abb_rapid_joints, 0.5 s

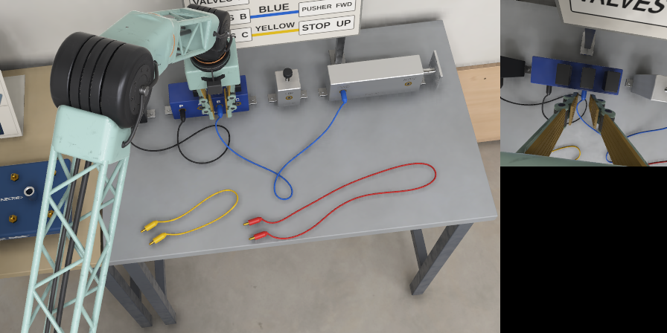R joints 24 48 91 0 41 -24, 815 -347 930, 0 0 -100, 1 -100 0, 30. Torso joints 161. Camera -59 -397 2426, 43 -1 -90, -11 -99 -4
MoveAbsJ [23.9,47.9,90.7,-0.1,41.2,-24.4], vmax, fine, tool0;
g_MoveTo 30.4;
Set_torso [160.7];

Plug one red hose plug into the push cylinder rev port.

MoveAbsJ [28.9,41.6,104.6,0.0,33.7,-62.5], vmax, fine, tool0;
